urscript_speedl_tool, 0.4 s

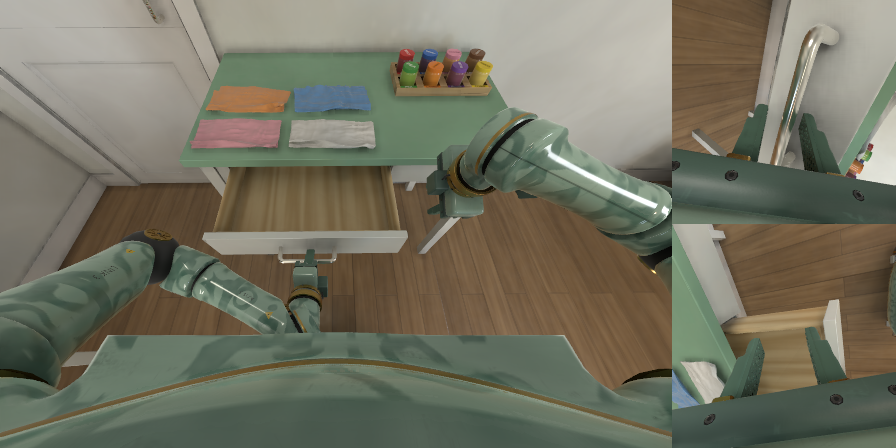R 201 382 264, 1 94 34, -1 34 -94, 44. L -64 553 188, -1 57 82, -1 -82 57, 34. Base. Head 0 62. Camera 1284, 0 88 47, 100 0 0

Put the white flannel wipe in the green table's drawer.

speedl(in_tool([-0.010, -0.001, 0.001, -0.02, -0.01, -0.02]), a=5) # right
rq_move(153) # right
speedl(in_tool([0.001, 0.003, -0.001, 0.29, -0.01, 0.01]), a=5) # left
rq_move(177) # left
set_base([0.000, 0.000, 0.000])
set_head([0.00, 0.00])
